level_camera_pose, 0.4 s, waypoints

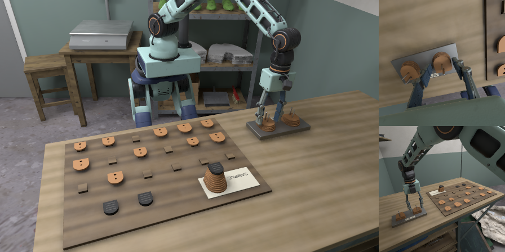R 300 526 844, 0 100 0, -94 0 -33, 64. Base. Camera 1407, 1 56 83, 100 -2 0
R575631461500600500406500467064 B500500500

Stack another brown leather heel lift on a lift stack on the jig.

R568620458500600500406500466064
